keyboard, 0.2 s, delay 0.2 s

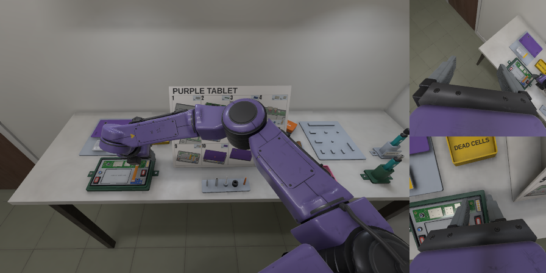R -218 551 429, 7 91 41, 100 -9 1, 40. L -548 249 111, -41 77 49, 77 0 64, 94. Base. Head -26 46. Camera 601, 0 72 70, 100 0 0

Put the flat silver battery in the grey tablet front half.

R> d3 r44 w1 L> d13 f27 w38 e4
